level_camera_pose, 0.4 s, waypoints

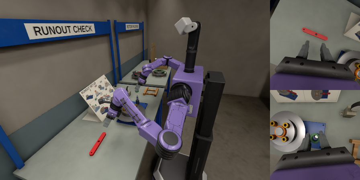R -8 521 1095, -47 88 2, 3 0 100, 31. L -192 514 632, -50 87 3, 5 0 100, 40. Base. Camera 1551, -2 43 90, 100 4 0
R498630524453588502503500600031 L452628408450587503505500600040 B500500500

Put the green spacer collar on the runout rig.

R499640524453589502503500600021 L452629408
